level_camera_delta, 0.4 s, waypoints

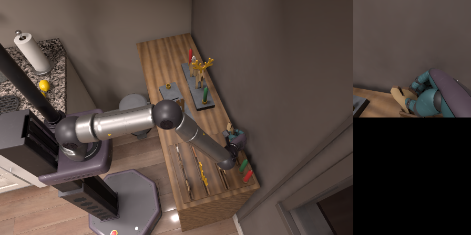R 233 1016 561, -20 62 76, 97 0 26, 3, tips 16 40 124, 22 58 124, 4 58 123, -12 64 122, -28 66 109. Base. Camera 1142, -3 84 54, 100 4 0

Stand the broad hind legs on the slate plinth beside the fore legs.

R500483501500500500497t499510497i499496499m500496499l500500500 B500500500
